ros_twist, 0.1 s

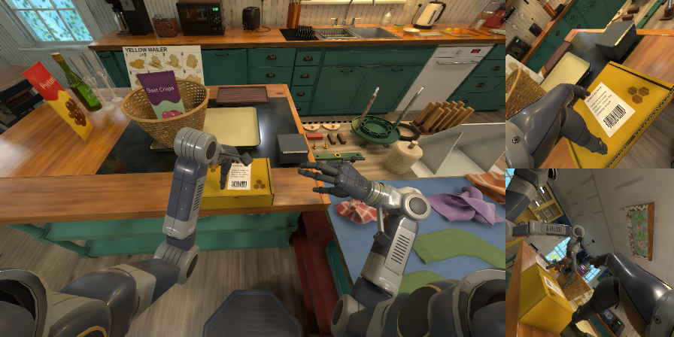R 412 -162 175, 47 76 -45, -2 52 85, 96, tips 15 -12 123, 24 106 124, 6 106 125, -10 40 66, -21 39 60. L 493 77 111, -2 2 -100, -96 27 3, 96, tips 15 12 123, 24 -106 124, 6 -107 126, -10 -40 66, -21 -39 60. Base. Head 0 49. Camera 112 -1 577, 65 0 -76, 0 -100 0

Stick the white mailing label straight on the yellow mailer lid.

right_twist: {linear: {x: 0.000, y: 0.000, z: 0.000}, angular: {x: 0.00, y: 0.00, z: 0.00}}
right_gripper: {position: 0.096}
right_thumb: {thumb_x: 0.000, thumb_y: 0.000, thumb_z: 0.000}
right_index: {index_x: 0.000, index_y: 0.000, index_z: 0.000}
right_middle: {middle_x: 0.000, middle_y: 0.000, middle_z: 0.000}
right_ring: {ring_x: 0.000, ring_y: 0.000, ring_z: 0.000}
right_little: {little_x: 0.000, little_y: 0.000, little_z: 0.000}
left_twist: {linear: {x: -0.065, y: 0.146, z: 0.071}, angular: {x: -0.13, y: -0.46, z: -0.19}}
left_gripper: {position: 0.096}
left_thumb: {thumb_x: 0.000, thumb_y: 0.000, thumb_z: 0.000}
left_index: {index_x: 0.000, index_y: 0.000, index_z: 0.000}
left_middle: {middle_x: 0.000, middle_y: 0.000, middle_z: 0.000}
left_ring: {ring_x: 0.000, ring_y: 0.000, ring_z: 0.000}
left_little: {little_x: 0.000, little_y: 0.000, little_z: 0.000}
cmd_vel: {linear: {x: 0.000, y: 0.000}, angular: {z: 0.00}}
head: {pan: 0.00, tilt: 0.00}
